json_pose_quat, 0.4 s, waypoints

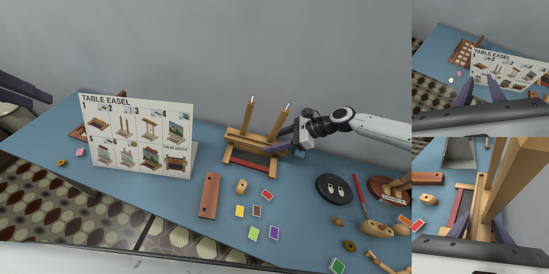R 569 -215 70, 17 62 -77, 96 -26 0, 61. L 421 451 361, 48 0 -88, 26 -96 14, 40. Base. Camera 146 7 607, 63 6 -78, 9 -100 0
{"right": {"position": [0.569, -0.215, 0.070], "rotation": [0.206, -0.747, -0.571, -0.270], "gripper": 0.061}, "left": {"position": [0.421, 0.451, 0.361], "rotation": [0.037, 0.958, 0.145, 0.244], "gripper": 0.040}, "base": [0.000, 0.000, 0.000]}

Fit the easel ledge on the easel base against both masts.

{"right": {"position": [0.569, -0.214, 0.069], "rotation": [0.207, -0.749, -0.569, -0.271], "gripper": 0.077}, "left": {"rotation": [0.031, 0.957, 0.147, 0.249]}}
